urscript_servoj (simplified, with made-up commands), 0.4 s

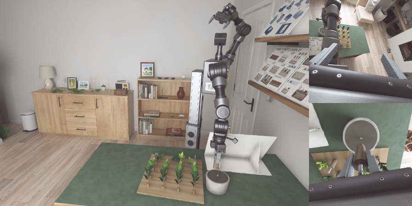R joints -25 106 -52 88 -12 15 -106, 182 -747 990, 0 -3 -100, 38 -93 3, 29. L joints 154 -6 -39 77 -57 45 159, 30 -175 1772, -32 -74 -59, -93 13 35, 110. Torso joints 930. Base. Camera 248 -1785 1627, -39 87 -29, 91 41 1
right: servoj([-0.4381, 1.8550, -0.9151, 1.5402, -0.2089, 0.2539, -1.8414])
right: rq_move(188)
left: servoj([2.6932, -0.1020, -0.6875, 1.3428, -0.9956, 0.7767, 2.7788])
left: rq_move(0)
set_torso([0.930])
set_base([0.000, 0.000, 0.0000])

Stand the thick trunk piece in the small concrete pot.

right: servoj([-0.5353, 1.7810, -0.7289, 1.4393, -0.3079, 0.3028, -2.0547])
right: rq_move(255)
left: servoj([2.6910, -0.0998, -0.6853, 1.3468, -0.9960, 0.7759, 2.7803])
set_base([0.000, 0.000, -0.0004])
